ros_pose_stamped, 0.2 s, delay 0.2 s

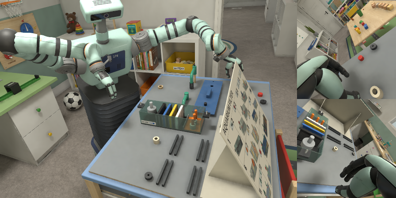R 460 -132 920, 0 0 -100, 100 0 0, 17, tips 12 24 105, 20 54 105, 5 55 106. L 627 453 866, 3 4 -100, -62 -78 -5, 23, tips 12 -15 104, 13 -64 105, 5 -37 62. Base. Camera 1226 -375 1364, -75 41 -52, 54 84 -11
right_pose: {position: {x: 0.4596, y: -0.1317, z: 0.9203}, orientation: {x: 0.706, y: 0.709, z: 0.002, w: 0.001}}
right_gripper: {position: 0.0172}
right_thumb: {thumb_x: 0.0124, thumb_y: 0.0244, thumb_z: 0.1047}
right_index: {index_x: 0.0196, index_y: 0.0538, index_z: 0.1053}
right_middle: {middle_x: 0.0051, middle_y: 0.0545, middle_z: 0.1057}
left_pose: {position: {x: 0.6272, y: 0.4534, z: 0.8658}, orientation: {x: -0.944, y: 0.329, z: -0.008, w: 0.023}}
left_gripper: {position: 0.0227}
left_thumb: {thumb_x: 0.0125, thumb_y: -0.0149, thumb_z: 0.1041}
left_index: {index_x: 0.0127, index_y: -0.0636, index_z: 0.1055}
left_middle: {middle_x: 0.0053, middle_y: -0.0367, middle_z: 0.0619}
base: {forward: 0.0000, left: 0.0000, turn_left: 0.000}

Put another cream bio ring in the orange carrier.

right_pose: {position: {x: 0.4602, y: -0.1319, z: 0.9198}, orientation: {x: 0.706, y: 0.709, z: 0.002, w: 0.001}}
right_gripper: {position: 0.0174}
right_thumb: {thumb_x: 0.0125, thumb_y: 0.0250, thumb_z: 0.1047}
right_middle: {middle_x: 0.0051, middle_y: 0.0538, middle_z: 0.1057}
left_pose: {position: {x: 0.6325, y: 0.4362, z: 0.8356}, orientation: {x: -0.938, y: 0.326, z: -0.040, w: 0.111}}
left_gripper: {position: 0.0220}
left_index: {index_x: 0.0127, index_y: -0.0636, index_z: 0.1054}
left_middle: {middle_x: 0.0053, middle_y: -0.0369, middle_z: 0.0613}
base: {forward: -0.0001, left: 0.0001, turn_left: 0.000}
